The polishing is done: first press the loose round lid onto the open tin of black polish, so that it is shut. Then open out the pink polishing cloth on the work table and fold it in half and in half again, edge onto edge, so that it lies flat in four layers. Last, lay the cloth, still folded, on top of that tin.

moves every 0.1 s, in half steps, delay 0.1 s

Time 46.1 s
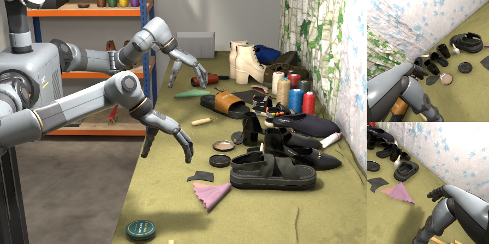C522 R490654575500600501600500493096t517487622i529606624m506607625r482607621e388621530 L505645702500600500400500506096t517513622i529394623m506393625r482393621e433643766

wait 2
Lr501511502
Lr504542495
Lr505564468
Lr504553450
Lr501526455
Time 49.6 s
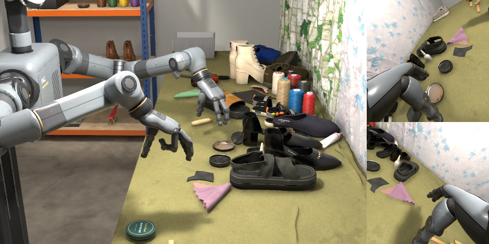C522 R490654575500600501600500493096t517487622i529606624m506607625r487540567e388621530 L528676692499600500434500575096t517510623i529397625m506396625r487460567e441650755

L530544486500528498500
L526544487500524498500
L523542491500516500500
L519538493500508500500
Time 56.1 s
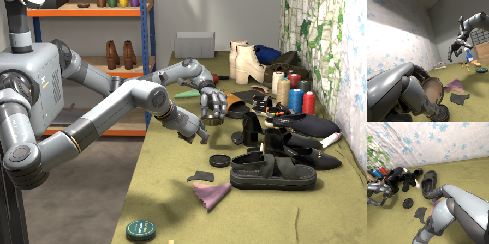C522 R504652613492563577592534482096t517487622i529606623m506607625r487540567e409646540 L525664672495570428449560562072t517496624i528407625m506407625r486458556e433668745

R518500549535510507500 L483482477463500505500
R516502547533510507500 L483482477463500503500
R516502547531510508500 L481482475463500503500
R516500549531512508500 L481482477465498503500e477530473
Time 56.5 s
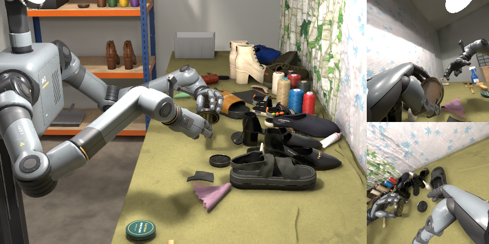C522 R508652624495540591589544485096t517487622i529606623m506607625r487540567e412654546 L521660666494546412446573542072t517496624i528407625m506407625r486458556e428676739

R517500551533512509500 L483482477465498503500
R515502551531510506500 L483482477465500503500
R511502550529510506500 L483482476463500503500
R507502549525508505500 L483482477465500503500
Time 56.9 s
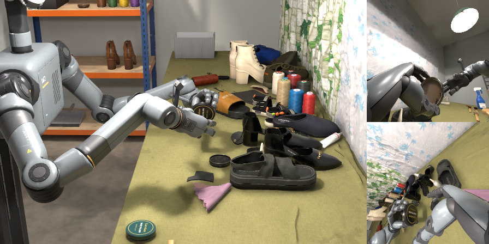C522 R512651635501518598585552490096t517487622i529606623m506607625r487540567e413662552 L517655661494521402444580521072t517496624i528407625m506407625r486458556e423682731

R505500549522506505500 L485486480471500504500
R504500543516506504500 L490490485480500501500e487512476
R501502534510504503500 L493494491486500500500e493506493
R501502522508502501500
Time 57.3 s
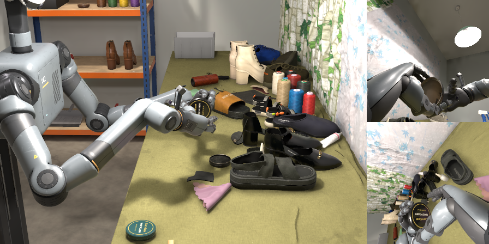C522 R513651645505503600582557494096t517487622i529606623m506607625r487540567e415668558 L514651657494502400443582505072t517496624i528407625m506407625r486458556e421685725

R500500514506502501500
R499500506
R500500502
hold
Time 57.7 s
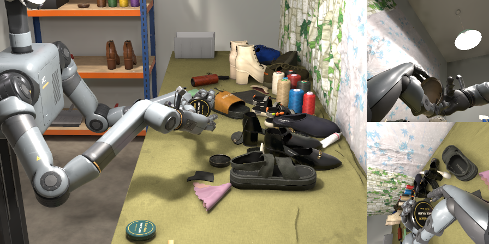C522 R514651648506500600582557495096t517487622i529606623m506607625r487540567e415669560 L514651657494500400443582504072t517496624i528407625m506407625r486458556e421685725

hold
R501502506t500503501i500498501m500497500
R503502510t500505501i500496501m500495500
R502502512m500495500
R502502512t500506501i499495501m500493500
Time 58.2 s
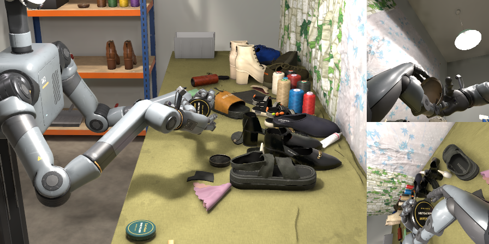C522 R514651650506500600582557495095t517492623i529602625m506603625r487540567e416669561 L514651657494500400443582504072t517496624i528407625m506407625r486458556e421685725

R501500510t500510501i499491500m500489500
R499500506t500514500i499488500m500488500
Rt500512500i499489500m500488500
Rt500499500i500496500m500495500
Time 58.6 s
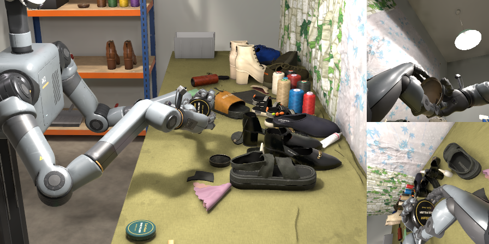C522 R514652652506500600582557495074t517501623i528592625m506592625r487540567e417670562 L514651657494500400443582504072t517496624i528407625m506407625r486458556e421685725

Rt500504501i500499500m500498500
R500498500t500513501i500496501m500496500r500500497 L500500500
Rt501521500i500493500m500493499
Rt501521500i499491501m500491499r500500497
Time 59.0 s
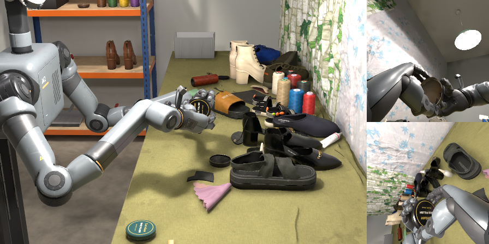C522 R514651652506500600582557495072t516503624i528592625m506591624r487540564e417670562 L514651657494500400443582504072t517496624i528407625m506407625r486458556e421685725

R500500500m500490499r500500497
Ri499490501r500500497
Rr500500497
Rr500500497
Lt500488500i500506500m500507499
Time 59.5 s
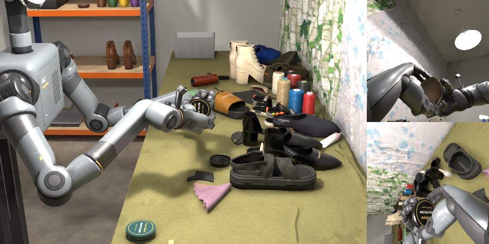C522 R514651652506500600582557495072t516503624i528591625m506591625r487540561e417670562 L514651657494500400443582504072t517496624i528407625m506407625r486458556e421685725

Rt502519500r500501497 Lt500496500i500502500m500502500
Lt500501500i500499500m500499500
Lt500501500i500498500m500499500
Rr500501499 Lt500502500i500498500m500498500
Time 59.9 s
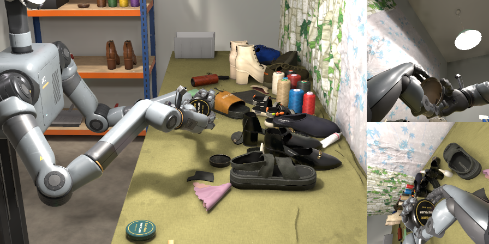C522 R514651652506500600582557495072t516503624i528591625m506591625r487541558e417670562 L514651657494500400443582504076t516498624i528406625m506405625r486458556e421685725

Lt500502500i500498500m500498500
Lt500507500i501495500m500494500r500501502
Lt501512499i501491499m500489500r500501505
Lt501513498i501492499m500490500r500501505
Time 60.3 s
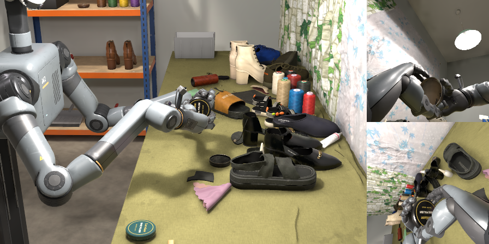C522 R514652652506500600582557495072t517503624i528591625m506591624r487542557e417670562 L514651657494500400443582504088t516504624i528400625m506399625r487458558e421685725

Lr500501505
Lt500504499i500498499r500501505
Li500499500r500501505
hold
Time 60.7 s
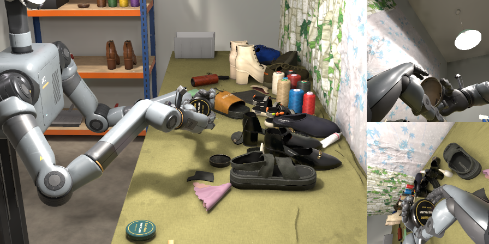C522 R514651652506500600582557495072t517503624i528591625m506591624r487542557e417670562 L514651657494500400443582504096t517513622i529395624m506393625r487460565e421685725

Li500499500
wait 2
L499500504
L500500516
L502500529
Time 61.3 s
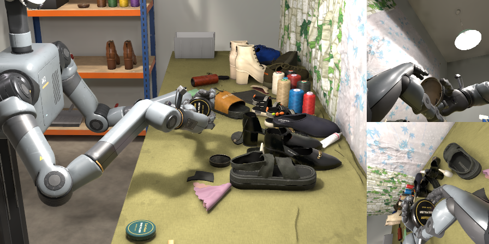C522 R514651651506500600582557495072t517503624i528591625m506591624r487542557e417670562 L514651657494500400443582504096t517513622i529394623m506393625r487460566e420685726

R499500496 L503500541504498501500
R499500492 L503502549508498503500
R501500490496498497500 L502502547514496504500
R503504490490496497500 L501506538520494505500
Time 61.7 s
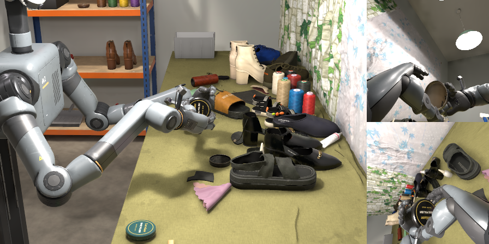C522 R514652650506500600582557495072t517503624i528591625m506591624r487542557e416669561 L515651667495504400442581506096t517513622i529394623m506393625r487460566e419684732

R505508493485494492500 L500508532527492506500
R506512499479492489500 L498508528531490508500
R510514503473492488500 L498508526533488509500e488470573
R512514504472492486500 L498508526535488509500
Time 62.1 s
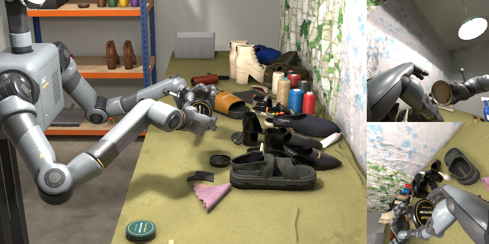C522 R516655649501516599586549491072t517503624i528591625m506591624r487542557e420665559 L515654674502528404436574521096t517513622i529394623m506393625r487460566e416680746

R511514506470490484500 L500508526535490509500
R511518508468488486500 L501508524535490509500
R513516508468488486500 L501506522533490507500
R511516508468490484500 L499506522531490506500
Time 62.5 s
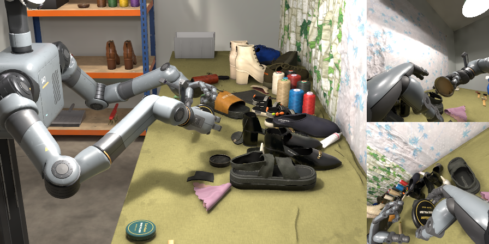C522 R518659651496539592592537489072t517503624i528591625m506591624r487542557e425660560 L515657680506553415429562533096t517513622i529394623m506393625r487460566e416670760

R509516505470490484500 L499508522533490509500
R509516505472490486500 L501508524535490509500
R511516508470490486500e524474505 L501508524533488509500
R511516510468490484500 L501510522533488509500
